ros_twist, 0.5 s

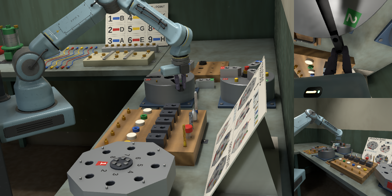R 572 -291 95, 1 1 -100, 99 -15 1, 14. Base. Camera -165 -1643 622, 37 86 -35, 90 -43 -9

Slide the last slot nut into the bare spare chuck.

twist: {linear: {x: 0.004, y: 0.025, z: 0.001}, angular: {x: 0.00, y: 0.00, z: 0.00}}
gripper: {position: 0.000}
cmd_vel: {linear: {x: 0.000, y: 0.000}, angular: {z: 0.000}}
